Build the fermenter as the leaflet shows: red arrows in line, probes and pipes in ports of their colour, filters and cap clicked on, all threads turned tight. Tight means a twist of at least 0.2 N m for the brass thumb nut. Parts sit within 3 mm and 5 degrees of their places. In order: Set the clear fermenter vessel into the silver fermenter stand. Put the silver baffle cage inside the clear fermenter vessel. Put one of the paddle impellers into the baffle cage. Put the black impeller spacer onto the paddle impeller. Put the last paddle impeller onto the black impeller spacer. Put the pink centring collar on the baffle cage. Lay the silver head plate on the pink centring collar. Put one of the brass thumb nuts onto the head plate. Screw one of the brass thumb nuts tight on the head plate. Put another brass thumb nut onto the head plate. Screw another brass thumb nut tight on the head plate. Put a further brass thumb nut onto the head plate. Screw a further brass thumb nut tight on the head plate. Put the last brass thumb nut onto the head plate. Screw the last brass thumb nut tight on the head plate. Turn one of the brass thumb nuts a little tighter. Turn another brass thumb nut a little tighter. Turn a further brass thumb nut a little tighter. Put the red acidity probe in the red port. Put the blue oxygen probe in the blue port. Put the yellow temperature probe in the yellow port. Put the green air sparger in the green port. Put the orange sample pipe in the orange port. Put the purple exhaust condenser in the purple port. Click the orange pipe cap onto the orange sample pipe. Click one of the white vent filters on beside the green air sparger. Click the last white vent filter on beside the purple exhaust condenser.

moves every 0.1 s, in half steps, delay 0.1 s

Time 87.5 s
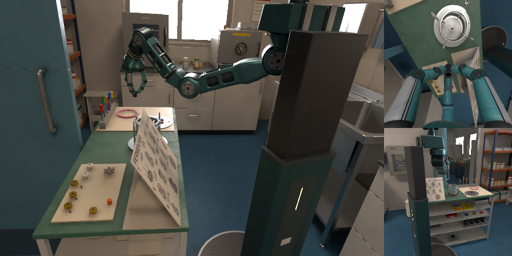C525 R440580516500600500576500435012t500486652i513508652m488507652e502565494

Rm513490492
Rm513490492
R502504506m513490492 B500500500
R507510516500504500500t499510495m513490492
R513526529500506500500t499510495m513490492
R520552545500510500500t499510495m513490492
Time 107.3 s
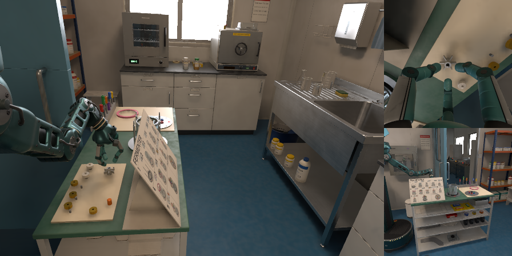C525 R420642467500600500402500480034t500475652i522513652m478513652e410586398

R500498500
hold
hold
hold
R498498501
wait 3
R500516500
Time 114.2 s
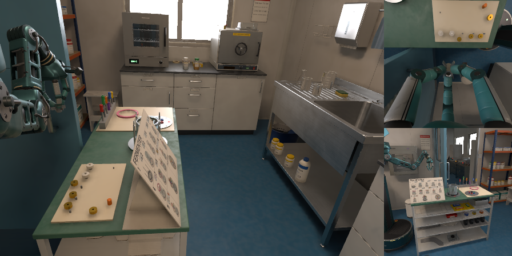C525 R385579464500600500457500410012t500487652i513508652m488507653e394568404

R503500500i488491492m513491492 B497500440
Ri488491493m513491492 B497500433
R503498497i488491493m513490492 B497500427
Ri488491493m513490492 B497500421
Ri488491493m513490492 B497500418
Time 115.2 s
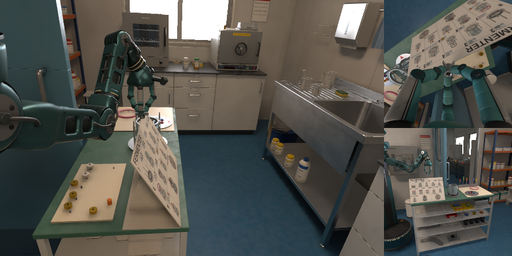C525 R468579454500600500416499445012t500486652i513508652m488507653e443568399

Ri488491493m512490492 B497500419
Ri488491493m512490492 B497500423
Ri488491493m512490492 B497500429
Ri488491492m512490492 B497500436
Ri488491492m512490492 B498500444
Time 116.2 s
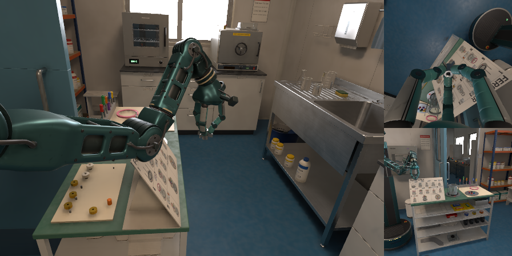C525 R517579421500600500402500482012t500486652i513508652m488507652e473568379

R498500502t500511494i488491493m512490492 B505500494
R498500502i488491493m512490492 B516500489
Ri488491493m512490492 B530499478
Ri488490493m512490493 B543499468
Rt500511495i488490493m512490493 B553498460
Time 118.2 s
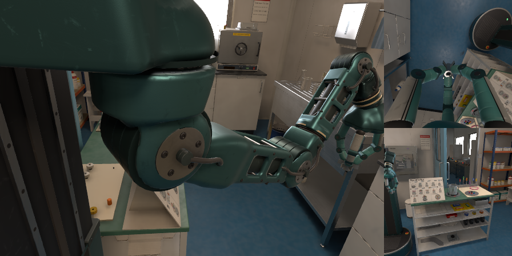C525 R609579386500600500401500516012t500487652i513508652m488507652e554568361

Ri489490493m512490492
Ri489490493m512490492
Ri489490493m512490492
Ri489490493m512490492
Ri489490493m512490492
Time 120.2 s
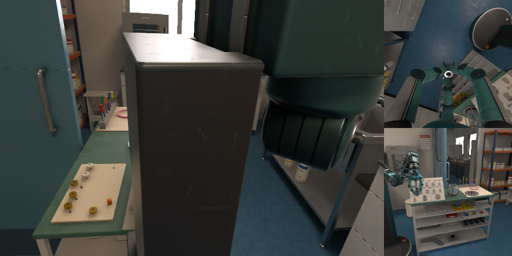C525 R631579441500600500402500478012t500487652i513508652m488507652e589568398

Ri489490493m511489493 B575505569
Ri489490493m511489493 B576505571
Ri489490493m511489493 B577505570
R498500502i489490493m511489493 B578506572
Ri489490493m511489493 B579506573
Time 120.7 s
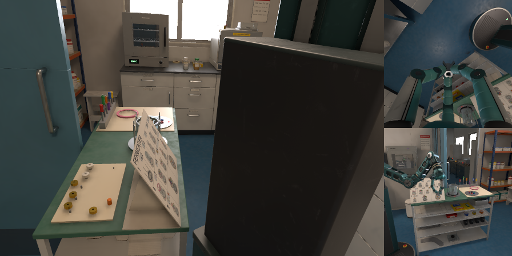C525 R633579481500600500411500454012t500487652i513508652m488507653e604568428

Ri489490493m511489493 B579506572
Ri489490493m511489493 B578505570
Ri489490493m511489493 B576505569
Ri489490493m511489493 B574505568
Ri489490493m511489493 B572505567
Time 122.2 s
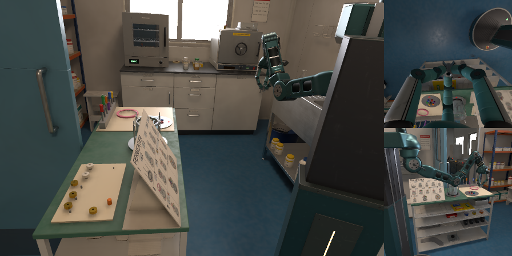C525 R599580567500600499454499411012t500487652i513508652m488507653e606568505

Ri489490493m511489493 B521501516
R503498497i489490492m511489492 B515501511
Ri489490492m511489492 B509501507
Ri489490493m511489493
Ri489490493m511489492
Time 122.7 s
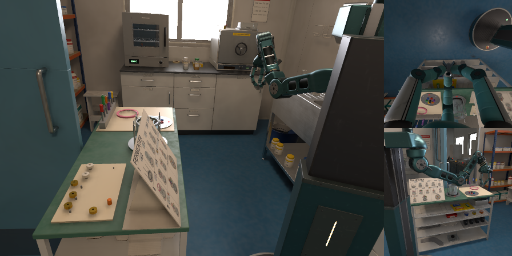C525 R596580574500600499458499409012t500487652i513508652m488507652e605568514

Ri489490493m511489492
R499498499i489490493m511489492
Ri489490493m511489493
Ri489490493m511489493
Ri489490493m511489493
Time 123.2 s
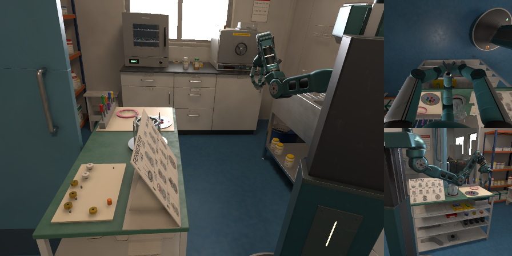C525 R595579574500600500458500409012t500487652i513508652m488507652e604568514

Ri490490493m511489492
Ri490490493m511489492
Ri490490493m511489492
Ri489490493m511489493 B500500500
Ri489490493m511489493 B502500501
Ri490490493m511489493 B506500505
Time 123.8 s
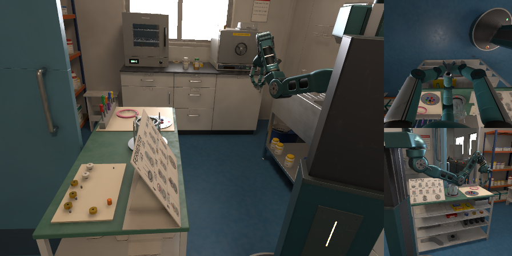C525 R595579574500600500458500409012t500487652i513508652m488507652e604568514

Ri490490493m511489493 B512500508
Ri490490493m511489493 B517500511
Ri490490493m511489493 B523500513
Ri490490493m511489493 B528500517
Rt500512494i490490493m511489493 B534500520
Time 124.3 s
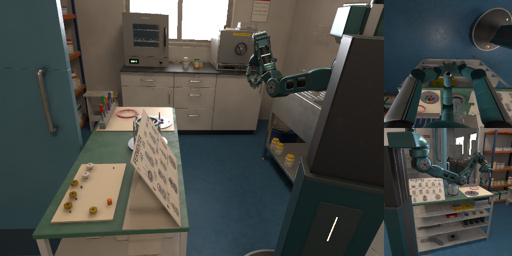C525 R590579578500600500462500407012t500487652i513508652m488507652e602568519

Ri490490493m511489492 B539500524
R498500501i490490493m511489492 B543501529
Ri490490494m511489493 B547501534
Rt500511494i490490493m511489493 B552501537
Ri490490493m511489493 B557501540
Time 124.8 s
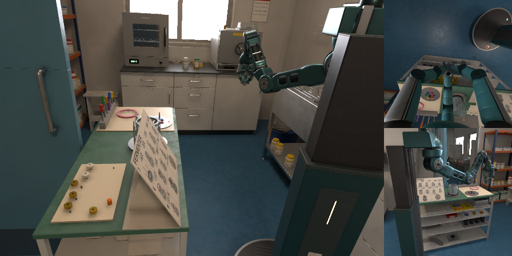C525 R579579593500600500472500404012t500487652i513508652m488507652e597568535

Ri490489493m511489493 B560502545
R499502503t500511495i490490494m511489493 B563502549
Ri490490494m511489493 B567502551
Ri490490494m511489493 B570503554
Rt500512494i490489493m511489493 B572503557
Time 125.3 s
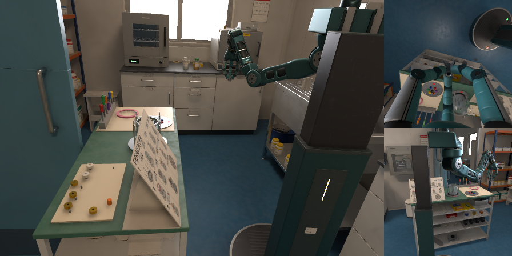C525 R556579616500600500490500401012t500487652i513508652m488507652e583568565

Ri490489493m511489493 B574503559
Ri490489493m511489493 B576504559
Rt500511494i490489493m511489493 B578504562
Ri490489493m511489493 B579504561
Ri490489493m511489493 B579504561
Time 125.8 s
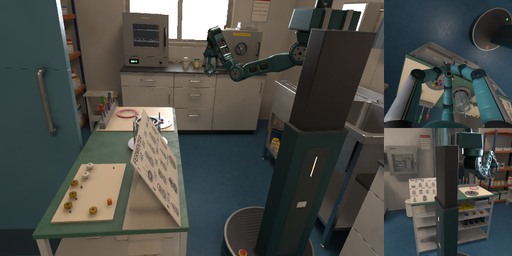C525 R526579635500600500511500401012t500487652i513508652m488507652e562568591

Rt500511495i490489493m511489493 B579505563
Ri490489493m511489493 B579505562
Ri490489493m511489493 B579505560
Rt500512494i490489493m511489493 B578504559
Ri490489493m511489493 B577504558
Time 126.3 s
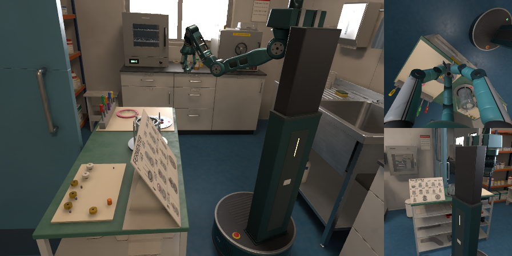C525 R490579648500600500532500405012t500487652i513508652m488507652e535568613

Ri490489493m511489493 B575504557
Rt500511494i490489493m511489493 B573504557
Ri490489493m511489493 B570504554
Ri490489494m511489493 B567504552
Rt500511495i490489493m511489493 B564503549
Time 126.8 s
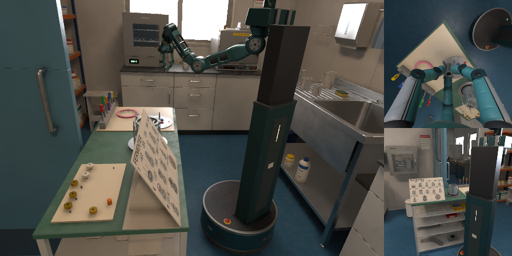C525 R455580653500600500551499414012t500487652i513508652m488507652e507568627

Ri490489493m511489493 B561503546
Ri490489493m511489493 B557503543
Rt500512494i490489493m511489493 B553503541
Ri490489493m511489493 B548502536
Ri490489493m511489493 B544502531
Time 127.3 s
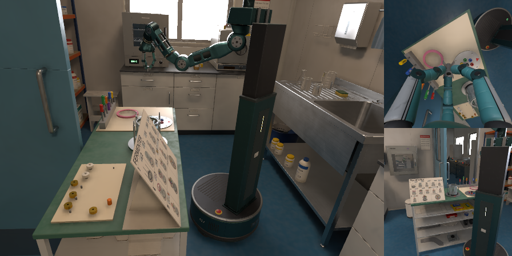C525 R427580651500600500564499423012t500487652i513508652m488507652e484568634

R503498499t500511494i490489493m511489493 B539502528
Ri490489493m511489493 B534501524
Ri490489493m511489493 B529501519
Rt500511495i490489493m511489493 B524501515
R503498499i490489493m511489493 B518501512
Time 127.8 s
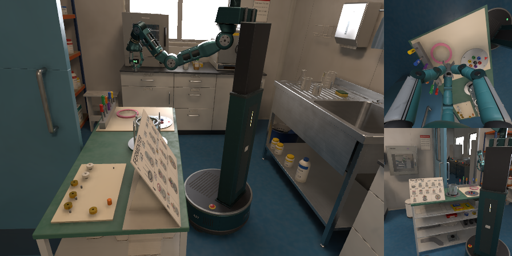C525 R411580648501600500571499430012t500487652i513508652m488507652e470568636

Ri490489493m511489493 B512501507
Rt500512494i490489493m511489493 B507501504
Ri490489493m511489493
Ri490489493m511489493
Rt500511494i490489493m511489493
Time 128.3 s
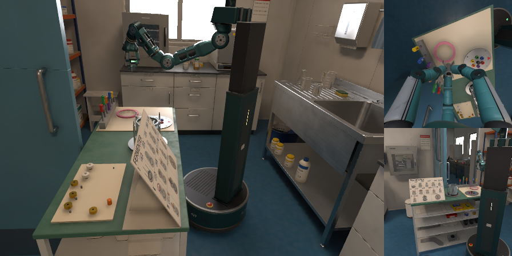C525 R407580648500600500572500431012t500487652i513508652m488507652e467568638

Ri490489493m511489493
Ri490489493m511489493
Rt500511495i490489493m511489493
Ri490489493m511489493
R502498501i490489493m511489493
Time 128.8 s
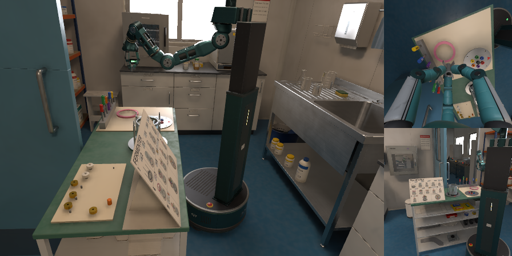C525 R407580648500600500573500431012t500487652i513508652m488507652e467568637

Rt500512494i490489493m510489493
Ri490489493m510489493
R501498498i490489493m510489493
R503492483500496500500t500511494i490489493m510489493
R506486462500492500500i490489493m510489493
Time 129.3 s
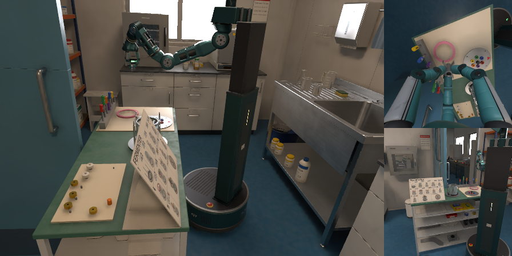C525 R407579647500600500573500432012t500487652i513508652m488507652e467568637

R510498434500486500500i490489493m510489493
R516516412500482500500t500511495i490489493m510489493
R521530396500480500500i490489493m510489493
R523530393500478500500i490489493m510489493
R527530393500478500500t500512494i490489493m510489493
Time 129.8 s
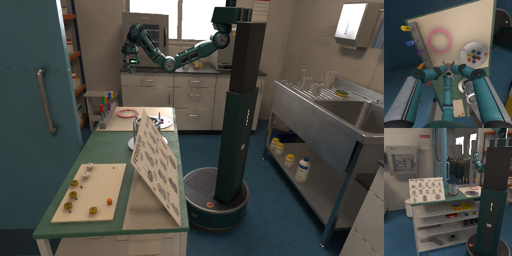C525 R411582628500600500582500442012t500487652i513508652m488507652e469571627

R529528394500476500500i490489493m510489493
R531528395498476499500i490489493m510489493
R532530396498476499500t500511494i490489493m510489493
R535530396500478500500i490489493m510489493
R537530397500478500500i490489493m510489493
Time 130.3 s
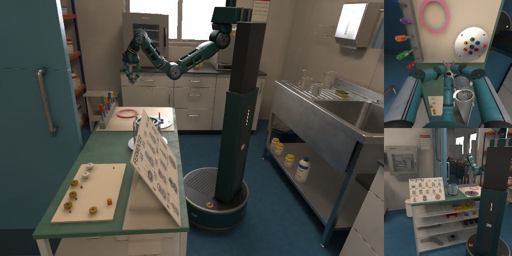C525 R419590598500600500593500462012t500487652i513508652m488507652e479578611

R539528398498476499500t500511495i490489493m510489493
R540530399498476499500i490489493m510489493
R545528399499476502500i490489493m510489493
R546528400499478502500t500512494i490489493m510489493
R548530401498478499500i490489493m510489493
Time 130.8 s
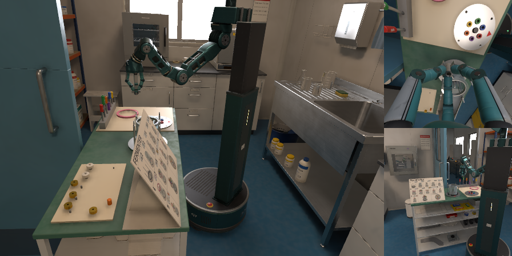C525 R430598572500600500598500482012t500487652i513508652m488507652e489582599

R550530402498476499500i490489493m510489493
R552528403500476500500t500511494i490489493m510489493
R552528406500478500500t500512494i490489493m510489493
R552534410500480500500t500511495i489489493m510489493
R551538416497480501500t500510495i489489493m510489493
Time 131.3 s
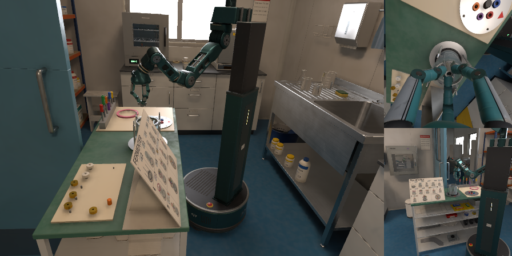C525 R443606547500600501600500502012t500488652i514508652m488507652e498583589

R541540438497484501500i489489493m510489493
R528536460498490499500i489489493m510489493
R512524484i489489493m510489493
R503510495i489489493m511489493
Ri489488493m511489493
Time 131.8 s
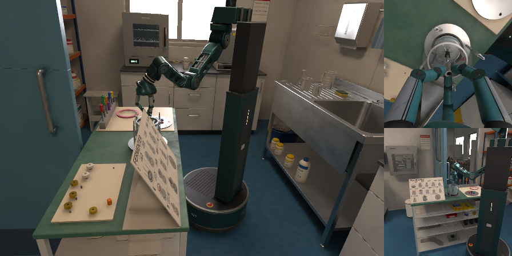C525 R449613538501600500599499510012t500488652i514508652m488507652e503584587

R500498500499500502500i489488493m511489493
Ri489488493m510490493
Ri488488492m510490493
Ri488488492m510490493
Ri488488492m511490493
R499508502i488488492m511490493
R498524499501498498500i488488492m511490493
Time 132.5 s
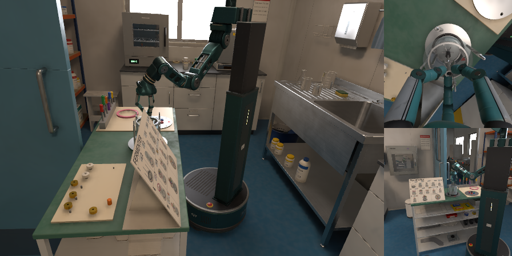C525 R449613538500600500599500510012t500488652i514508652m488507652e503585587

R498534499i488488492m511490493
R498530499500498500500i488488492m511490493
R497524501i488488492m511490493
R500520500i488488492m511490493
R500514500i488488492m511490493
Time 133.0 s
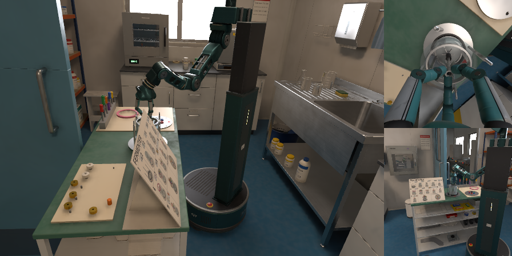C525 R449620537500600500599500511012t500488652i514508652m488507652e504586588

Rt500510495i488488492m511490493
R497502501i488488492m511490493
Ri488488492m511490493
Ri488488492m511490493
R499508502i488488492m511490493
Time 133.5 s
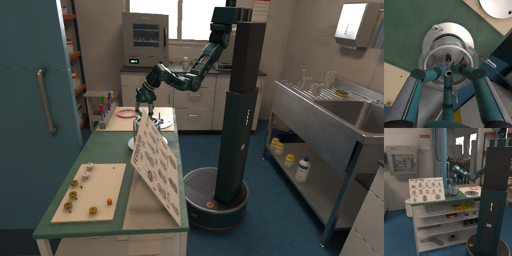C525 R449622537501600500599499511012t500487652i514508652m488507652e504587588

R500528500i488488492m511490493
R500542500i488488492m511490493
R499546502i488488492m511490493
R499534502i488488492m511490493
Ri488488492m511490493
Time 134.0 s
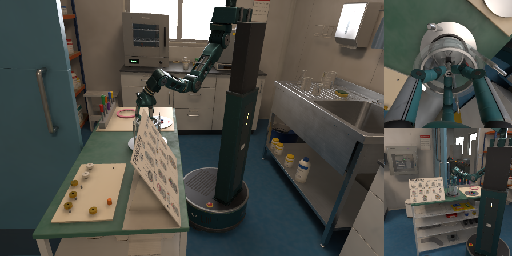C525 R449629537501600500599499511012t500487652i514508652m488507652e505589590

R500502500i488488492m511490493
R500500500i488488492m511491493
Ri488488492m511491493
Rt500506498i493493496m506495497
Rt500501500i499499500m501499500
Rt500499500i501500500m499500500
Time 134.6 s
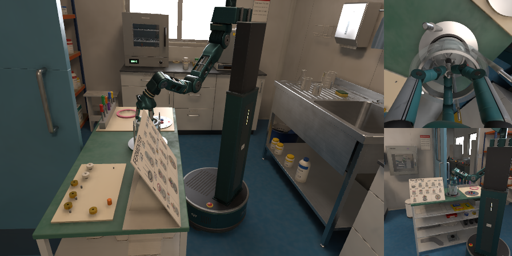C525 R449631537500600500599500511013t500487653i514508653m487507653e505589590

Rt500498500i501501500m499501500
Rt500498499i502501499m498501499
Rt500497499i502501499m498501499
Rt500494500i505503500m495503500
Rt500494500i504502500m495503500
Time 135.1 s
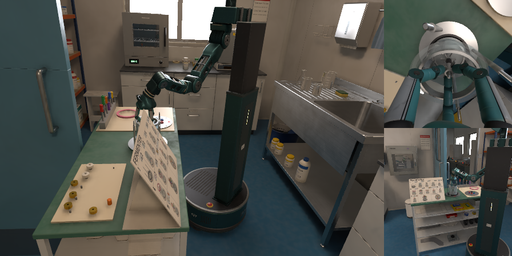C525 R449631537500600500599500511021t500482652i518510652m484509652e505589590

Ri502501500
Rt500498500
R500492500
R500476500
R500460500
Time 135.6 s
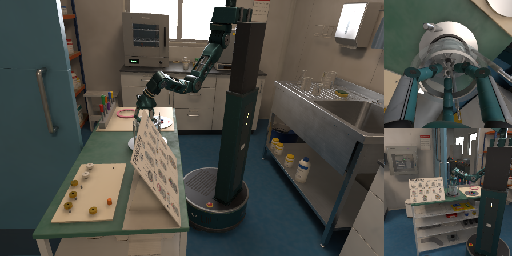C525 R449629537500600500599500511028t500478652i520511652m481511652e505589590

R500452500
R500458500
R500476500
hold
hold
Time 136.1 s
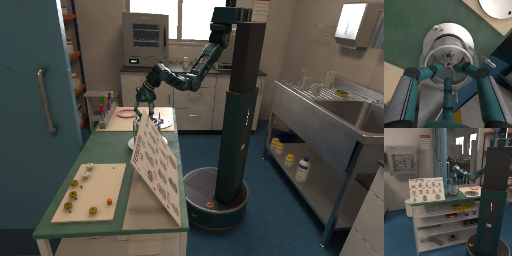C525 R449621537500600500599500511028t500478652i520511652m481511652e504587588

hold
R500488500t500494500i505503500m495503500
R499476502t500488500i509505500m490506500
R499462502t500484500i514508500m486508500
R497456505t500483500i515509500m485509500
R486454520500504500500t500483500i516509500m484509500
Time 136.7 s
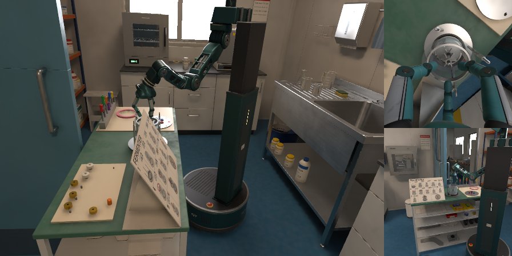C525 R449614538500600500599500511059t500462652i532519652m468519653e503585587

R472462537500510500500t500482500i516509500m484509500
R464478551500512500500t500482500i517510500m484510500
R461492556501514498500t500482500i517510500m484510500
R460498558503514499500t500482500i516509500m484509500
R460498558502514501500t500485501i516509500m484509500
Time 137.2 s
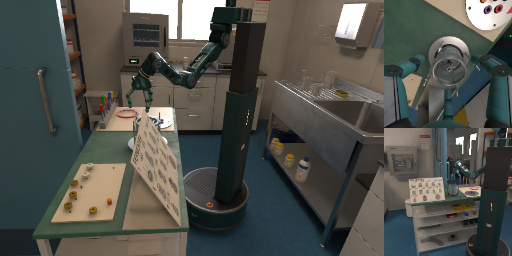C525 R440609550501600500600499501115t500433653i557533653m443533653e497584591

R461498559500514500500t500481500i516509500m484509500
R463498560500516500500t500489500
R462498561500516500500t500493499
R462500561500514500500
R465502561500514500500m499500500
